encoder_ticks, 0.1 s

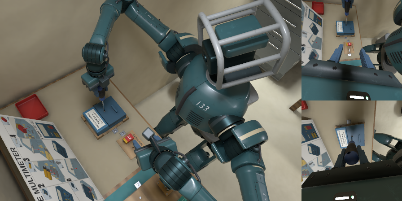R joints 129 46 -112 109 -62 88 127, 408 -191 217, 0 1 -100, -94 -35 0, 33. L joints 116 60 -87 120 -45 65 -28, 347 91 297, 1 -71 -71, -100 0 -1, 52. Torso joints 356. Base. Camera 496 311 970, -29 -44 -85, -91 41 10
3518,2568,774,3285,1343,3053,3491,33,3367,2734,1061,3418,1532,2783,1730,52,356,0,0,2048

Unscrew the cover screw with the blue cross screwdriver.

3496,2573,790,3288,1328,3057,3378,0,3367,2732,1061,3417,1531,2783,1729,52,356,0,0,2048
